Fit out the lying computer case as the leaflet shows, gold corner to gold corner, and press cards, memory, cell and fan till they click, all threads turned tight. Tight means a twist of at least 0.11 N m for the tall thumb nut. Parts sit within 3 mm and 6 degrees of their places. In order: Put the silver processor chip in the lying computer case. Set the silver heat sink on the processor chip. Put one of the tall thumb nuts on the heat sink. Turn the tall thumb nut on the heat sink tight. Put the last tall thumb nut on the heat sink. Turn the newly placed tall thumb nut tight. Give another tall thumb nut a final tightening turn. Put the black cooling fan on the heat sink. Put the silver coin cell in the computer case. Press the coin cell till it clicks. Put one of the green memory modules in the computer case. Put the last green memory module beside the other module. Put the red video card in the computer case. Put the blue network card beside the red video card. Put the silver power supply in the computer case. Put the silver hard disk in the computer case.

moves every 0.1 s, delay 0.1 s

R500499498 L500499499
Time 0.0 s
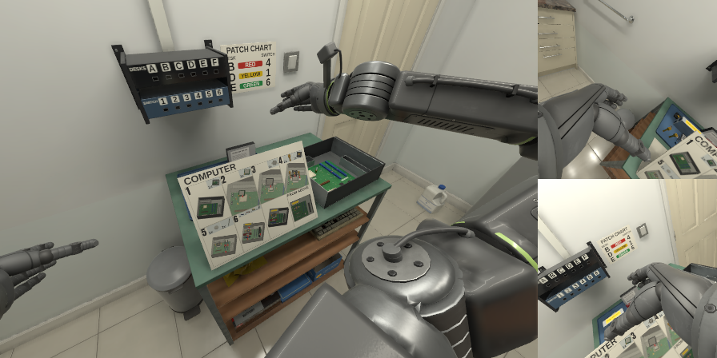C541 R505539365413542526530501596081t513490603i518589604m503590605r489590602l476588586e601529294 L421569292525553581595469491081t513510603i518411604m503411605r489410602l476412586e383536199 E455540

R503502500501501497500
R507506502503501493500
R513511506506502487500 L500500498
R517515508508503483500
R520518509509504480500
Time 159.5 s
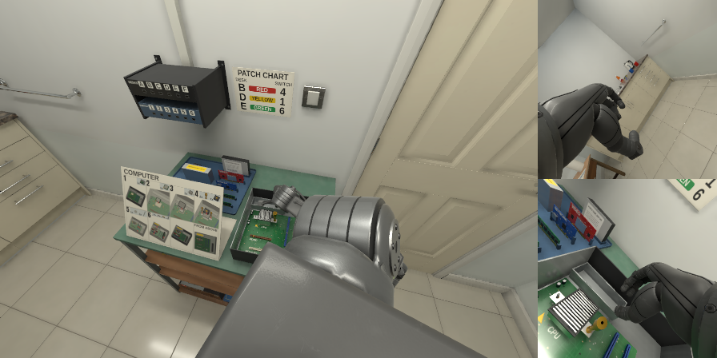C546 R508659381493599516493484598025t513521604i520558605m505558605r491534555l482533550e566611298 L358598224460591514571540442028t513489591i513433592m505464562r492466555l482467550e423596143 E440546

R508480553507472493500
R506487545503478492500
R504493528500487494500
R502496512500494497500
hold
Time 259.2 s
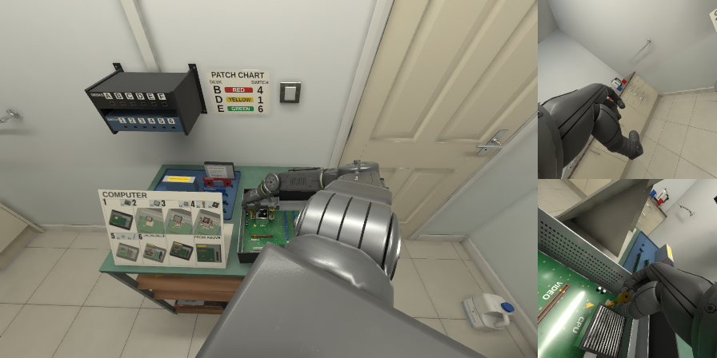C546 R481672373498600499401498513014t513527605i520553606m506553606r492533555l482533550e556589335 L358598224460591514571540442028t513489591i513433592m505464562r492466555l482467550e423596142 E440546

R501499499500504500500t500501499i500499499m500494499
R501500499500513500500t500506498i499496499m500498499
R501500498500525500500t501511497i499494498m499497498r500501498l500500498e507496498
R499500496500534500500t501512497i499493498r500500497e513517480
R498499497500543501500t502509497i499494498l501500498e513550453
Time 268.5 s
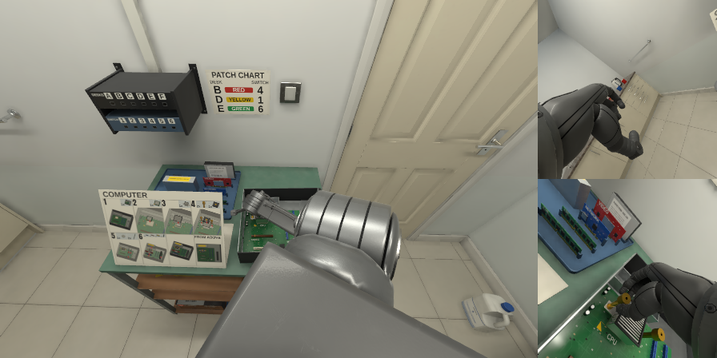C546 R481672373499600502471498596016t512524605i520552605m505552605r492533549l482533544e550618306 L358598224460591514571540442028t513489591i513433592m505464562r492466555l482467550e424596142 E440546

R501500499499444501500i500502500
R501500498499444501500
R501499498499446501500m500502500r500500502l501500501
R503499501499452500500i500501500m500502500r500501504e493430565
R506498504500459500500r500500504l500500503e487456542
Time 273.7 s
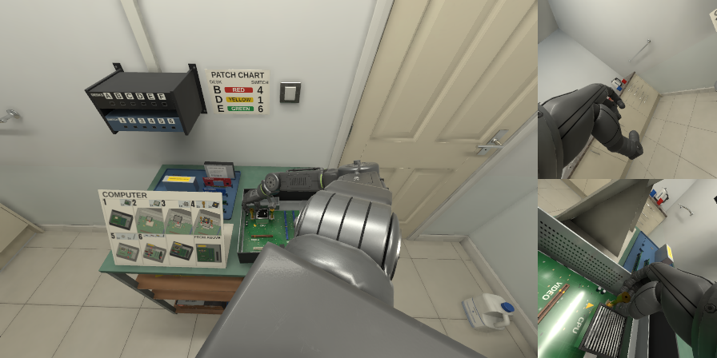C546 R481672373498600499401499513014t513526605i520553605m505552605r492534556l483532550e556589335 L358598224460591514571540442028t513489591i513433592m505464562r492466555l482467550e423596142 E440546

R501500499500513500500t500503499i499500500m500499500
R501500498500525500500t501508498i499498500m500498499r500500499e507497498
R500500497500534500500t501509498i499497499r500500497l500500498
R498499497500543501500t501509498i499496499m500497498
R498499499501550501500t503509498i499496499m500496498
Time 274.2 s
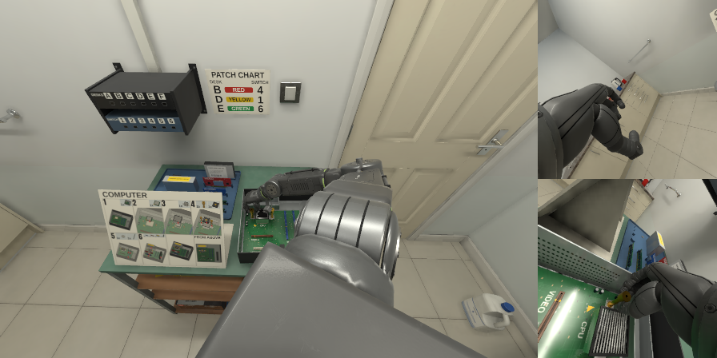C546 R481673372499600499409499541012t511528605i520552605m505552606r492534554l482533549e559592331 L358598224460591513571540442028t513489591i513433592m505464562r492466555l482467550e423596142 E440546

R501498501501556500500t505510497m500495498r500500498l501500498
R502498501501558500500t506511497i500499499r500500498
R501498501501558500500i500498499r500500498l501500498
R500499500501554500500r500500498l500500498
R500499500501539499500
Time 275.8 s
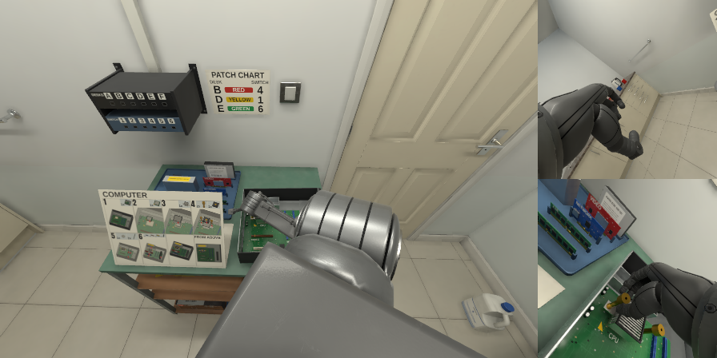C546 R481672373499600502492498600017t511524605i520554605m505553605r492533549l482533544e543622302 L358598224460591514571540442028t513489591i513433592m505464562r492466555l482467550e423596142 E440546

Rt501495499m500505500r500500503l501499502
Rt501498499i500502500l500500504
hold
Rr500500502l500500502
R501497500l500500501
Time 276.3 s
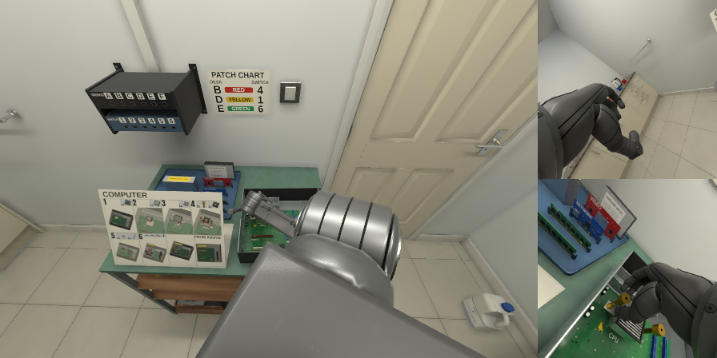C546 R481672373499600502492498600025t512520604i520558605m505558605r492533552l482533548e543622302 L358598224460591514571540442028t513489591i513433592m505464562r492466555l482467550e423596142 E440546

R501495500500499501500r500500502l500500501
R501493500499493503500l500500502
R502492501499486505500r500501502
R502490502498477507500
R502487502498472508500
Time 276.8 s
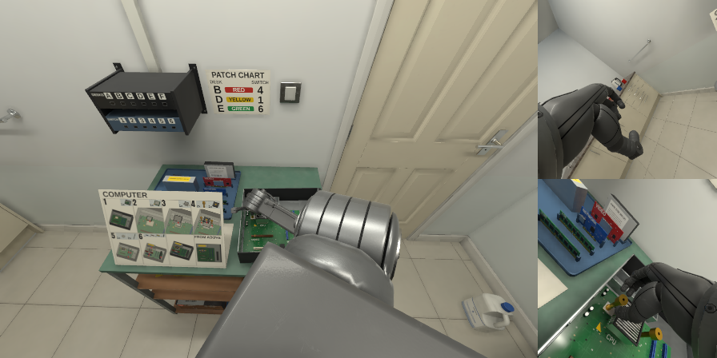C546 R481670373494600500479499598025t512520604i520558605m505558605r492534555l482533550e549619304 L358598224460591514571540442028t513489591i513433592m505464562r492466555l482467550e423596142 E440546

R501486501497472507500
R501486501496476506500
R500490500496484504500
hold
hold
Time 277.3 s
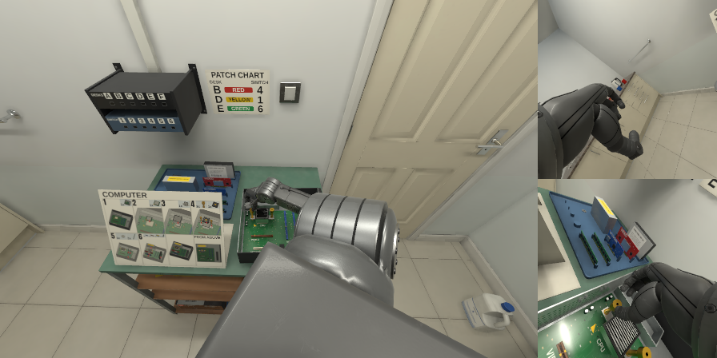C546 R481665373488599492450500586025t512520604i520558605m505558605r492534555l482533550e558609313 L358598224460591514571540442028t513489591i513433592m505464562r492466555l482467550e423596142 E440546

R501499499500500500500
hold
hold
R501500500
Rt500497501i499504501m500497498
Rt500488502i497515502m499486488
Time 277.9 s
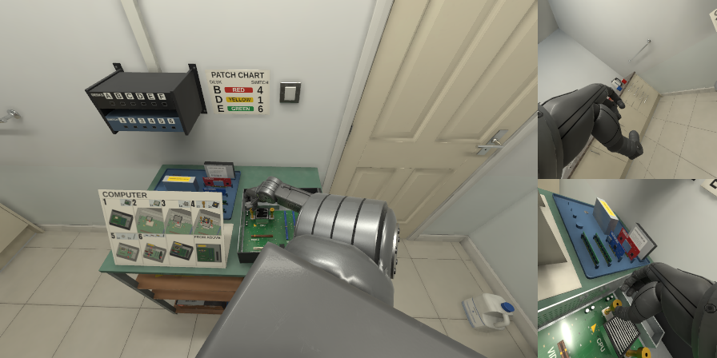C546 R481665373488599492450500586026t512520604i520559605m505557605r492534555l482533550e559609313 L358598224460591514571540442028t513489591i513433592m505464562r492466555l482467550e423596142 E440546

Rt500477501i495524501m499480474
Rt500474498i494525497m500485465
Rt500481497m501493472
Rm501498487
Rm500499495
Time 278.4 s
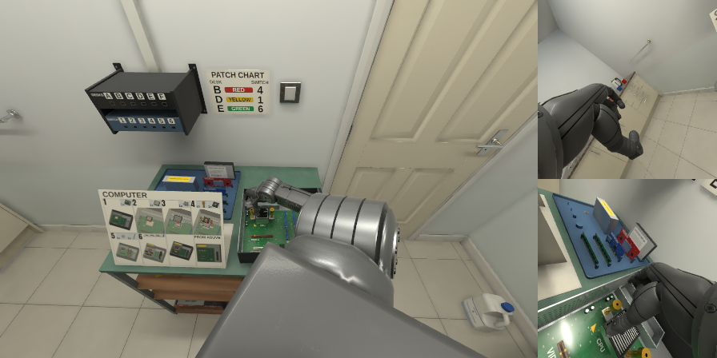C546 R481665373488599492450500586058t512491604i513585605m505536565r492534555l482533550e559609313 L358598224460591514571540442028t513489591i513433592m505464562r492466555l482467550e423596142 E440546

Rm500500497
Rt500502501i499498500
R501500499500499500500t500507501i499493496
R501502499500498501500t501510498i500490491
R501503499499497501500t500511494i500491488
R501503500499497501500i501491489
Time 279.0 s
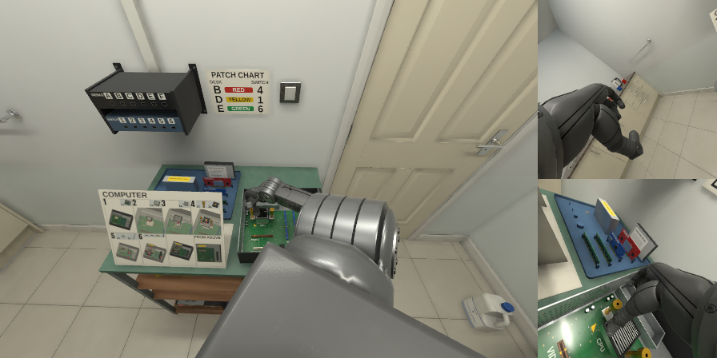C546 R481666373487599492448500585042t512500602i513573597m505536562r492534555l482533550e559609314 L358598224460591514571540442028t513489591i513433592m505464562r492466555l482467550e423596142 E440546

R501503500499496501500t501503495i501490494
R501503500499496501500i501490497
R501503499499495502500t499497489i500495499
R501502499499495502500t499501488i500495500
R501502499499495502500t500509492i500497500
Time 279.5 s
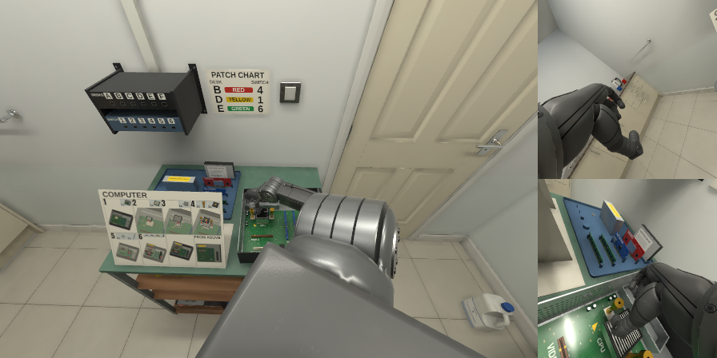C546 R481667373486598489443501582030t513506595i514561591m505536562r492534555l482533550e560606316 L358598224460591514571540442028t513489591i513433592m505464562r492466555l482467550e423596142 E440546

R501502500499495502500t501511495
R501501500499495502500t501511498e503490510
R501501499499495502500t500501500i500498500
R501500499499495502500t500498500i501496499m500500498r500500498l500500498
R501501499499495502500t500500499i500501500m500501500r499500500l501500500
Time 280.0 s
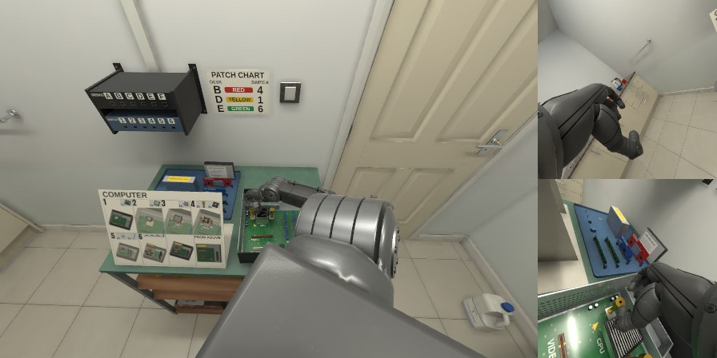C546 R481668373484598487437500577018t513516591i514557591m505536562r492534555l482533550e561603319 L358598224460591514571540442028t513489591i513433592m505464562r492466555l482467550e423596142 E440546

R501500499499495501500t501504499i500502500m500500501
R501500499499496501500t500503500m500500501r500500501l500500501
R501500500499497501500t500501500i500498500
R501501499499497502500t500501500i499500500
Ri500501500
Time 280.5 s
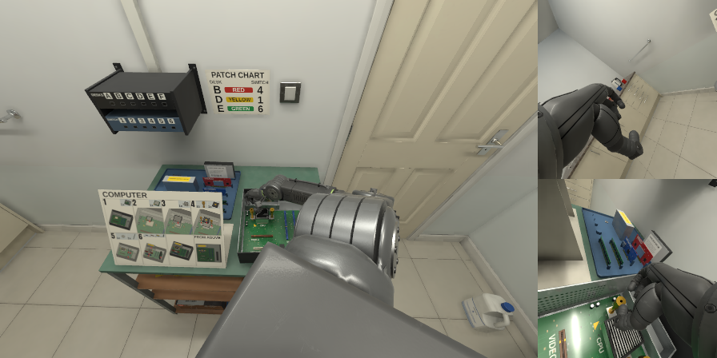C546 R481669373483597484432500573016t514519590i514558591m505536562r492534555l482533550e561600322 L358598224460591514571540442028t513489591i513433592m505464562r492466555l482467550e423596142 E440546

R501501499500497501500i500501500
hold
hold
hold
R501506499
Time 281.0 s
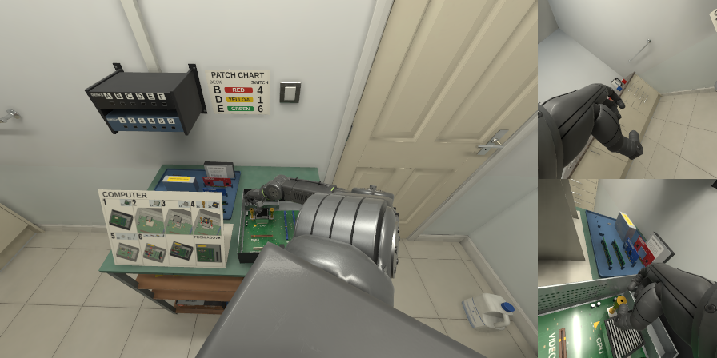C546 R481669373483597484430500572015t514520590i514559591m505536562r492534555l482533550e561599323 L358598224460591514571540442028t513489591i513433592m505464562r492466555l482467550e423596142 E440546

R501512498499501500500
R501517498
R500515498
R500510499
hold
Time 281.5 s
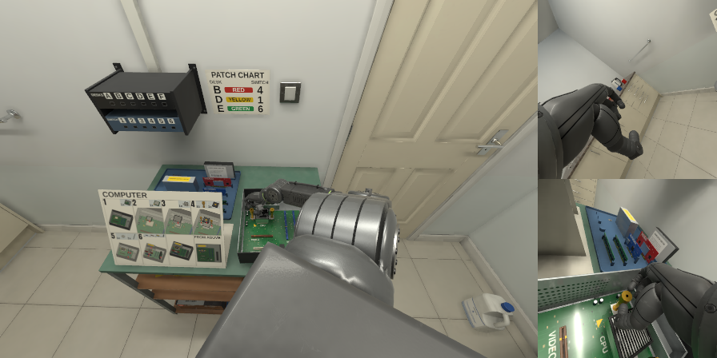C546 R481675373483597483431501572015t514520590i514559591m505536562r492534555l482533550e559602322 L358598224460591514571540442028t513489591i513433592m505464562r492466555l482467550e423596142 E440546

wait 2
Rt500503500i500498500
Rt501505500i501495500
hold
Ri500495500
Rt500502500i500495500
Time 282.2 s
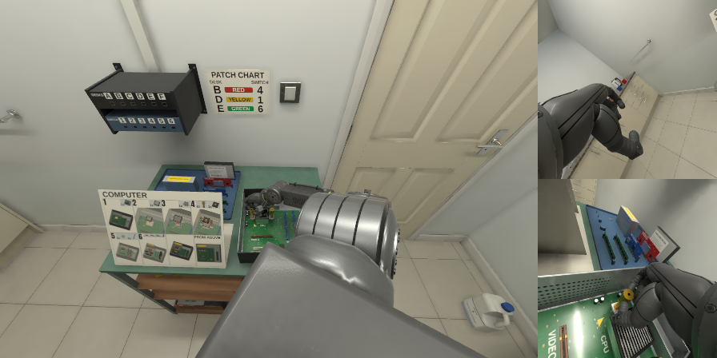C546 R481675373483597483431500572008t515524590i515554591m505536562r492534555l482533550e559602322 L358598224460591514571540442028t513489591i513433592m505464562r492466555l482467550e423596142 E440546

Ri500499500
Ri500501500
Rt501508496i502490495m500500499r500500499l500500499
Rt502517490i504481488m500500497r500500497l501500498
Rt503523485i505476482
Rm500500497l501500498
Rt503524485i505476482m500500497r500500498l501500498
Rr500500498
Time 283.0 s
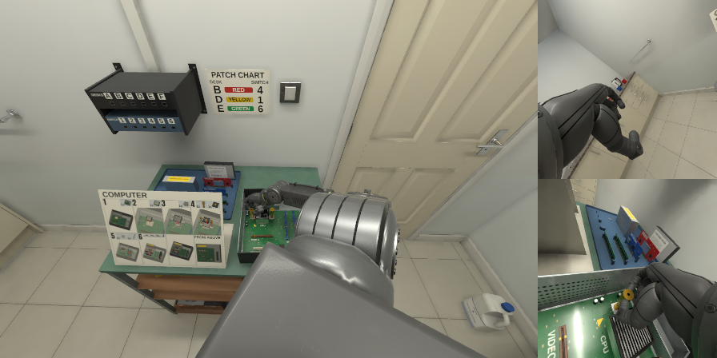C546 R481675373483597483431500572005t515527590i515552592m505536559r492534553l483533548e559602322 L358598224460591514571540442028t513489591i513433592m505464562r492466555l482467550e423596142 E440546

Rm500500497r500500498l500500498
hold
Rt503523484i505475481m500500498r500500498l500500498
R500500499500501500500m500500498r500500498
R500500499500508500500
R500500499500516500500
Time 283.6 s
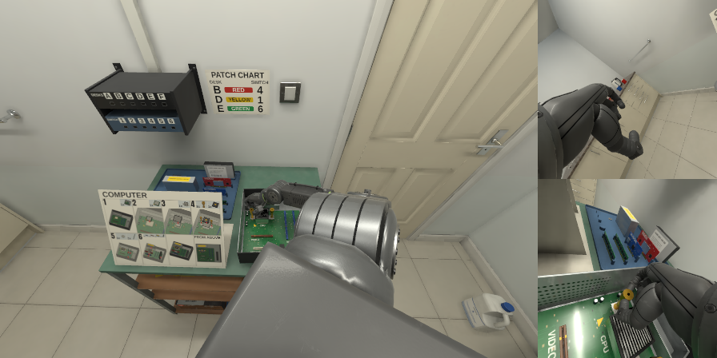C546 R481675373482597483432501574005t515527590i515552592m505537554r492534549l482533544e559603321 L358598224460591514571540442028t513489591i513433592m505464562r492466555l482467550e423596142 E440546

R500500499500522501500m500501499r499501499l500501499
R500500499500524501500
R501500499500525500500
R500500499500525500500
R500500499500525500500r500501499l500501499
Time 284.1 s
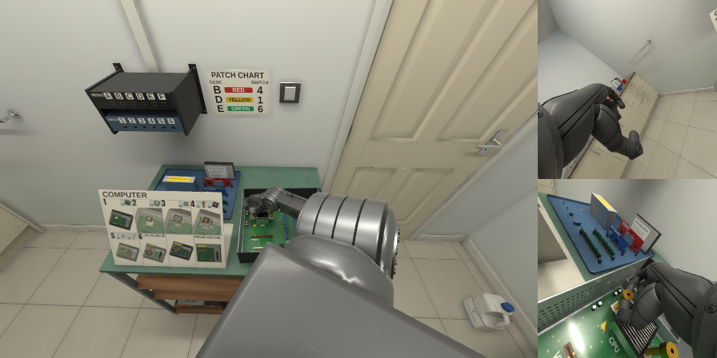C546 R481675373478597490461501592005t515527590i515552592m505538553r491534548l482534544e555614308 L358598224460591514571540442028t513489591i513433592m505464562r492466555l482467550e423596143 E440546

R500500499501525500500
R500500499501525500500
R500500499500525500500
R500500500500525500500
R500500500500524500500
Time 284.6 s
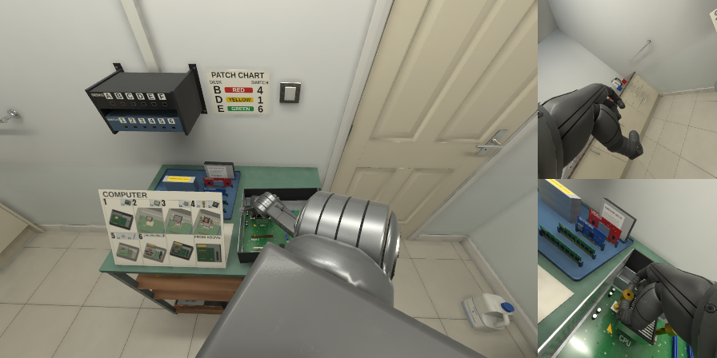C546 R481675373476597499497500600005t514527590i515552592m505538553r491535547l482535543e544624295 L358598224460591514571540442028t513489591i513433592m505464562r492466555l482467550e423596143 E440546

R500500500500524500500e472511483
R500500500500523500500e479507492
R500500500500517500500
hold
hold
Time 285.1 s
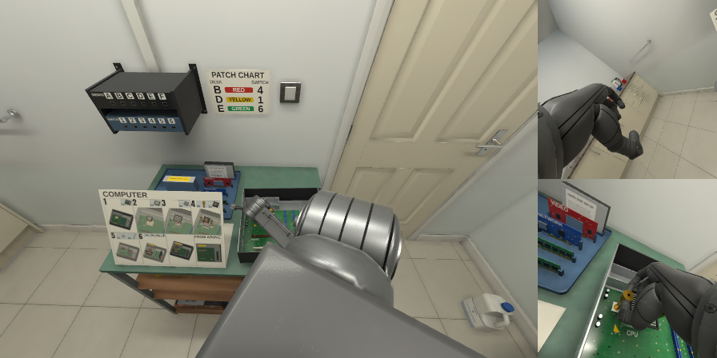C546 R481675373476597506525500597005t513527590i516552592m505538553r491535547l482535543e536627290 L358598224460591514571540442028t513489591i513433592m505464562r492466555l482467550e423596143 E440546

hold
Rt504519489i503480486r500501500
Rt501507497i501492496
Rt500499500i500501500r500499500
Rt500498500r500499500
Rt500498500i500503500
Rt500498500
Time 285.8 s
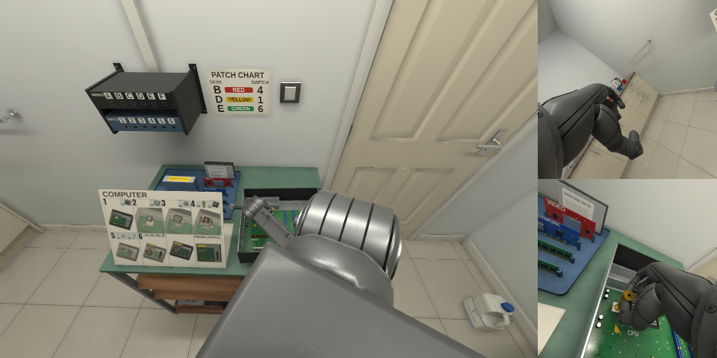C546 R481675373477597506526500597008t513525590i516553592m505538553r492535547l482535543e535627290 L358598224460591514571540442028t513489591i513433592m505464562r492466555l482467550e423596143 E440546

Rt500494501i499506500m500500501r500500501l500500501
Rt501495500i499504500m500499505r500498502l500499503
Rt501498500m500500505r500499505
Ri499500499m500500505l501499504
Rm500500505l500500503
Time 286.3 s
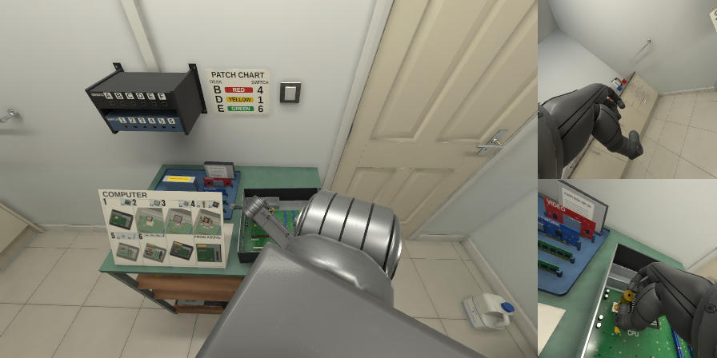C546 R481675373477597506526500597015t514520591i514558592m505537558r492534551l482534546e535627290 L358598224460591514571540442028t513489591i513433592m505464562r492466555l482467550e423596142 E440546

Rr500500502
Rr500500502l500500501
Rm500500501l500500501
Rr500500502
Rl500500501
Rl501499501
Rl501499501
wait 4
R501500500
R501500501
hold
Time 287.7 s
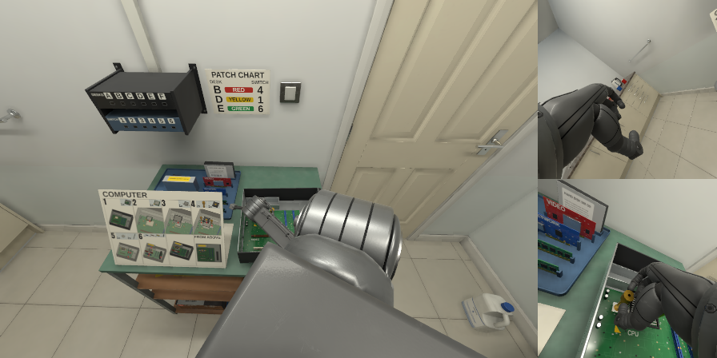C546 R481675373477597506526500597014t514521591i514558591m505537562r492534555l482533550e535627290 L358598224460591514571540442028t513489591i513433592m505464562r492466555l482467550e423596142 E440546

hold
hold
R501499500500486500500e520493511
R501499500500472500500
R502500500500460500500
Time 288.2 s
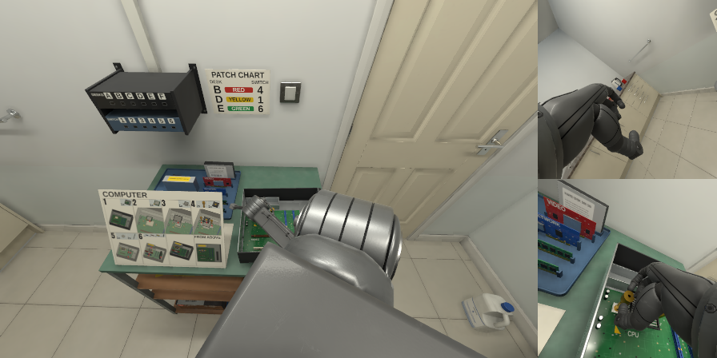C546 R481675373476597504518500598014t514521591i514558591m505537562r492534555l482533550e541625294 L358598224460591514571540442028t513489591i513433592m505464562r492466555l482467550e424596143 E440546

R502500500500457501500
R502500500500456501500
R501499500500457501500
R500500500499457501500
R501499500499459501500
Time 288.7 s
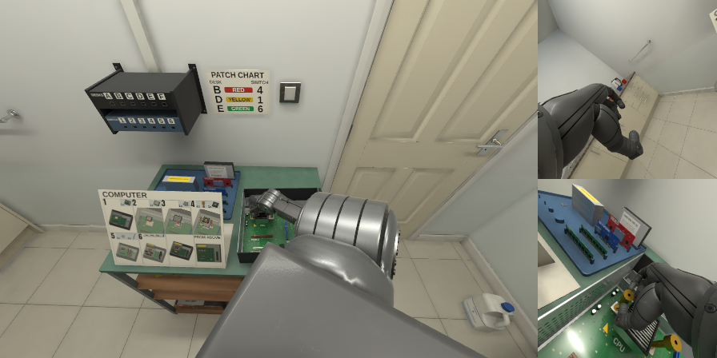C546 R481675373478597490457500590014t514521591i514558591m505537562r492534555l482533550e557609314 L358598224460591514571540442028t513489591i513433592m505464562r492466555l482467550e423596142 E440546

R503499501500472500500
R503499501500486500500
hold
R501498499
hold
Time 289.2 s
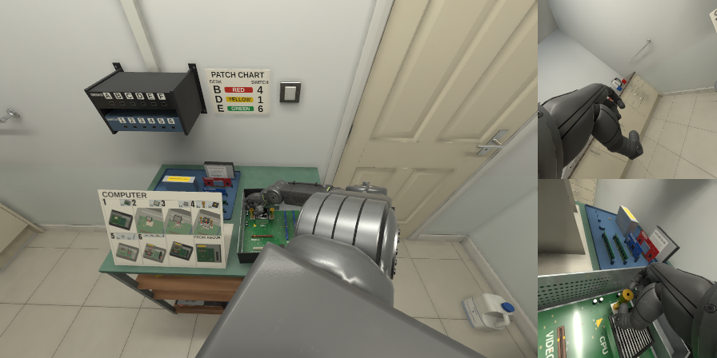C546 R481675373483597483431500572014t514521591i514558591m505537562r492534555l482533550e559598326 L358598224460591513571540442028t513489591i513433592m505464562r492466555l482467550e423596142 E440546

hold
Rt500503500i500497500
Rt501505500i501495500
hold
Ri501495500
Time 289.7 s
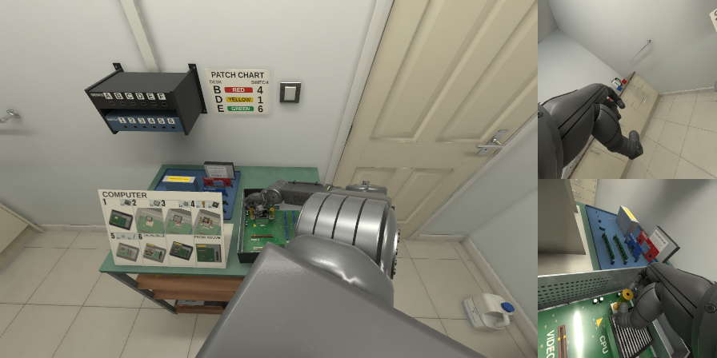C546 R481675373483597483431500572009t514524591i515555592m505537562r492534555l482533550e559598326 L358598224460591513571540442028t513489591i513433592m505464562r492466555l482467550e423596142 E440546

Rt500498500i500495500
Ri500499500
Rt501508496i502491495m500500499r500500499l500500499
Rt502519490i504483488m500500497r500500498l500500498
Rt503525485i505478483r500500497
Rt503523486m500500497l501500498
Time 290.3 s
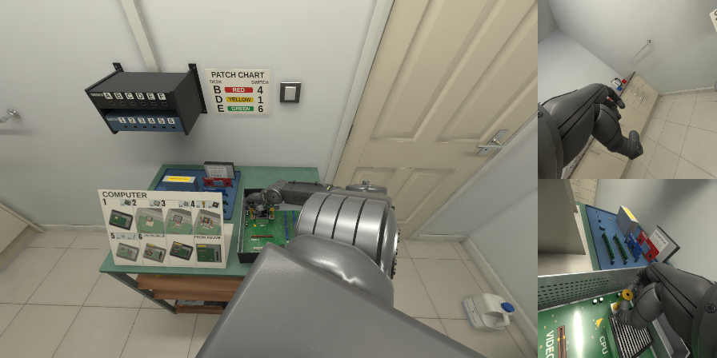C546 R481675373483597483431500572006t514526590i515551591m505537560r492533554l482533548e559598326 L358598224460591513571540442028t513489591i513433592m505464562r492466555l482467550e423596142 E440546

Rt504525484i506476482m500500497r500500498l501501498
Rr500500498
Rm500500497r500500498l500500498
hold
Ri506476481m500500498r500500498l500500498
Rm500500498r500500498
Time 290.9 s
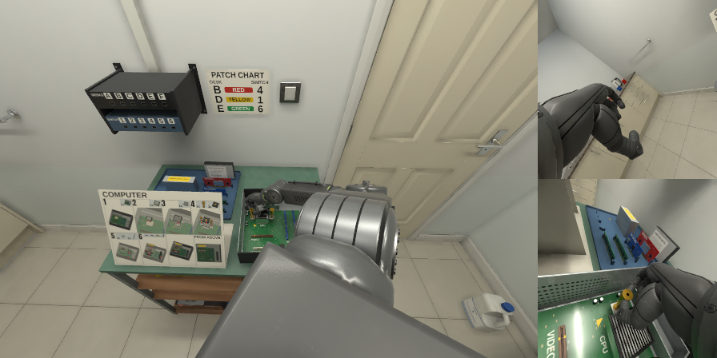C546 R481675373482597483431500572005t514527591i515552592m505537555r492533550l482533545e559598326 L358598224460591514571540442028t513489591i513433592m505464562r492466555l482467550e423596142 E440546

R500500499500501500500
R500500499500508500500
R500500499500516500500m500501499r500501499l500501499
R500500499500522500500
R500500499500524500500
R500500499501525500500
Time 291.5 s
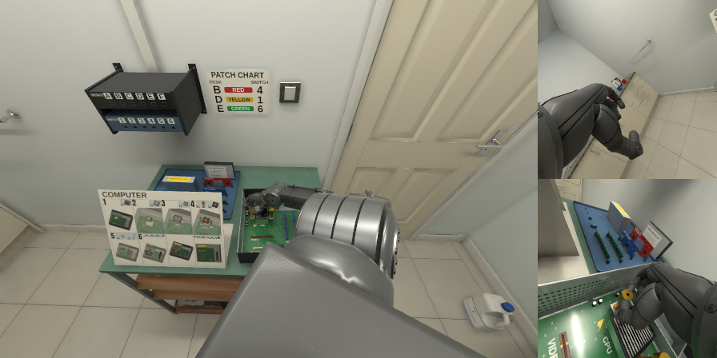C546 R481675373480597486444501583006t514527591i515552592m505538553r492534548l482534543e558607317 L357598224460591514571540442028t513489591i513433592m505464562r492466555l482467550e423596142 E440546

R500500499501525500500r499501499l500501499
R500500499500526500500
R500500499500525500500
R500500500500525500500
R500500500500525500500
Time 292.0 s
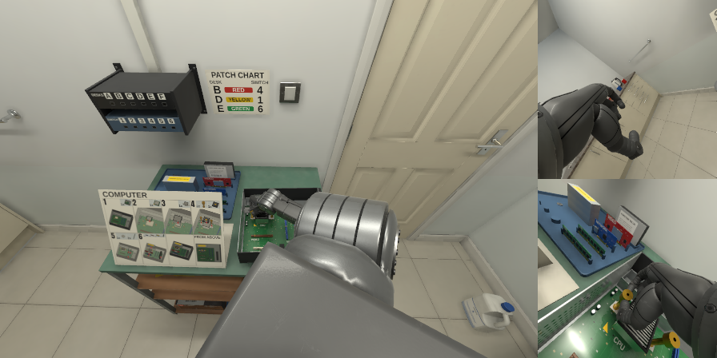C546 R481675373476597494478501598006t514527591i515552592m505538553r491535547l482535542e551619302 L358598224460591514571540442028t513489591i513433592m505464562r492466555l482467550e423596143 E440546

R499500500500525500500
R499500500500525500500
R499500500501525500500e470514481
R499500500501524500500
R500500501500517500500
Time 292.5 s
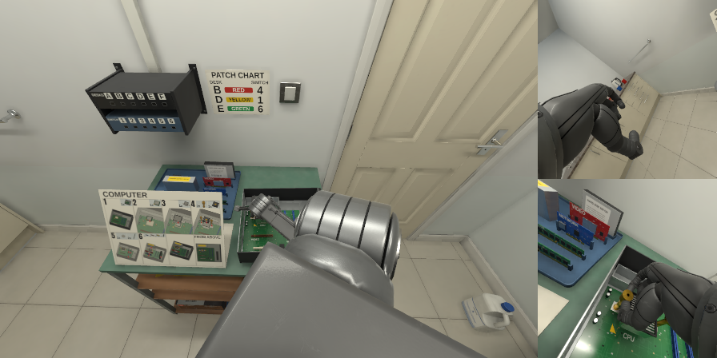C546 R481675373476597503515500599006t512527590i515552592m505538553r491535547l482535542e539626293 L358598224460591514571540442028t513489591i513433592m505464562r492466555l482467550e423596143 E440546

R500500501500509500500
hold
hold
hold
R501500500500500500500
hold
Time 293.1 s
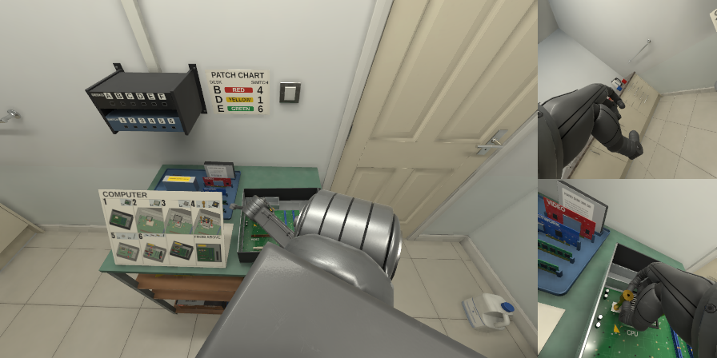C546 R481675373476597506526500597005t511527590i515551592m505538553r491535547l482535542e536626292 L358598224460591514571540442028t513489591i513433592m505464562r492466555l482467550e423596143 E440546

hold
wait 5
Rt506518490i504481487r500501500
Rt502506498i501494497
Rt500499500i500501500r500499500
Rt500498500r500499500
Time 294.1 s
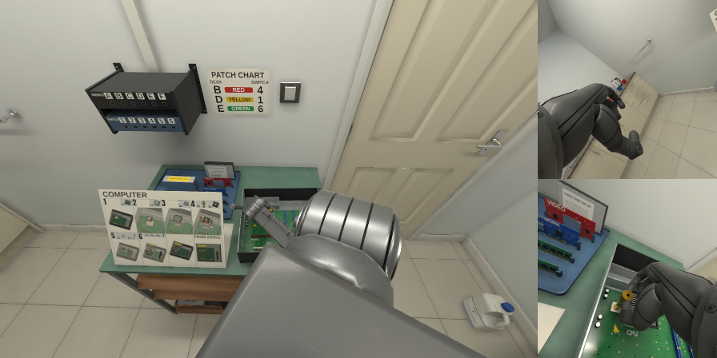C546 R481675373476597506525500597007t511526591i515552592m505538553r491535547l482535542e537626291 L358598224460591514571540442028t513489591i513433592m505464562r492466555l482467550e423596143 E440546

Rt500498500i500502500
Rt500497500i500503500
Rt500494500i499506499m500499502r500500501l500499501
Rt502495500m500499505r500499505l501498502
Rt502498500r500500504l500499504
Rt503501500m500500505r500500503l500499503
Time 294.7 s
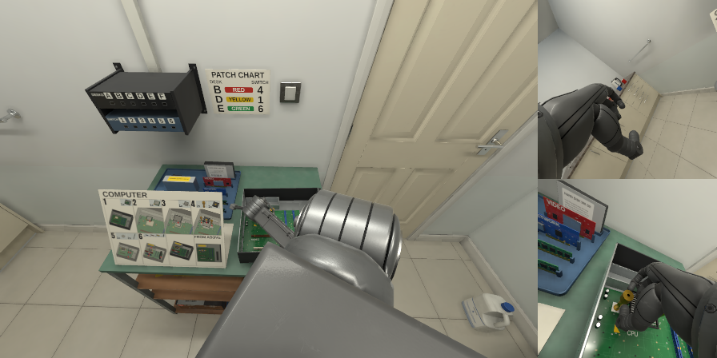C546 R481675373476597506526500597016t512519590i514559591m505537557r492534551l482534545e537626291 L358598224460591514571540442028t513489591i513433592m505464562r492466555l482467550e423596142 E440546

Rm500500505r500500502l500499505
hold
Rr500500502
Ri500499500
Rr500500502
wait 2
